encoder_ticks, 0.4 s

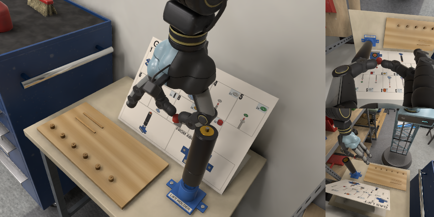R joints 48 42 35 93 -26 48 -102, 744 -283 1032, 10 3 -99, -13 99 2, 9, tips 0 -19 158, 30 99 175, 0 13 160, -30 99 175. Torso joints 562. Camera 414 -522 1393, 58 49 -65, 71 -69 11
2592,2528,2446,3105,1755,2597,892,9,0,-19,158,30,99,175,0,13,160,-30,99,175,562

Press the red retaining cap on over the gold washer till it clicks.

2627,2568,2494,2999,1743,2677,715,0,0,-11,154,30,99,175,0,1,154,-30,99,175,562
